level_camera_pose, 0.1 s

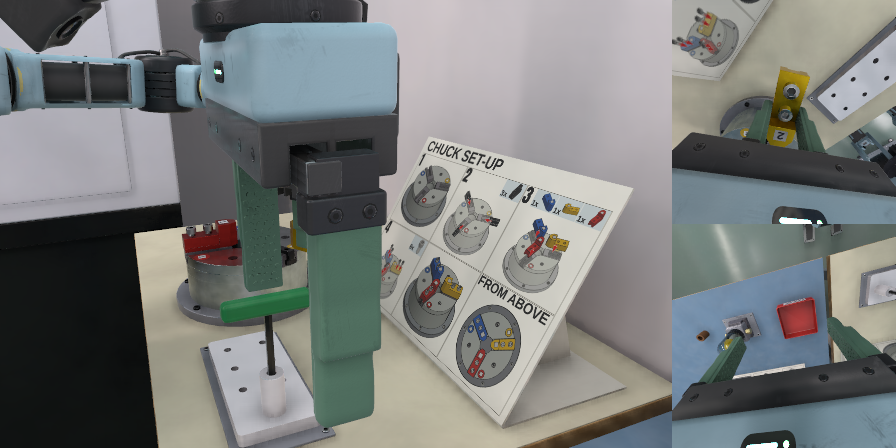R -22 113 217, 0 100 0, -36 0 93, 110. L -42 265 760, 0 100 0, -62 0 -78, 32. Base. Camera 413, -1 31 95, 100 2 0
R495528304500600500464500593110 L490566440500600500438500422032 B500500500

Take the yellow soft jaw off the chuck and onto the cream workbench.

R494528304 L493573437501600499438500422001
